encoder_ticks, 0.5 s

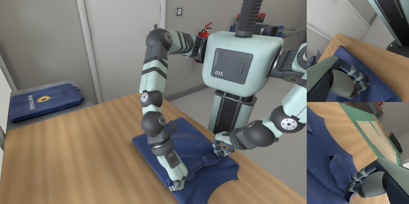R joints 109 -2 30 69 -8 -28 -66, 557 52 38, -1 0 -100, 19 98 0, 1, tips 13 29 105, 18 43 106, 3 42 106, -11 38 102. L joints 130 15 9 121 -17 -27 -113, 344 112 38, 0 0 -100, 43 90 0, 0, tips 11 -30 103, 17 -37 104, 3 -37 105, -10 -39 103. Torso joints 684. Base. Camera 837 203 517, -64 -56 -52, -66 75 0
3288,2029,2386,2839,1956,1729,1303,1,13,29,105,18,43,106,3,42,106,-11,38,102,3529,2223,2153,3425,1857,1738,764,0,11,-30,103,17,-37,104,3,-37,105,-10,-39,103,684,0,0,2048

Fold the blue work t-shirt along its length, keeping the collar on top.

3274,2071,2406,2886,1931,1796,1289,39,13,12,104,17,65,105,3,64,105,-11,62,103,3551,2193,2165,3450,1889,1805,822,39,13,-12,105,17,-66,105,4,-62,106,-11,-63,103,685,0,0,2048
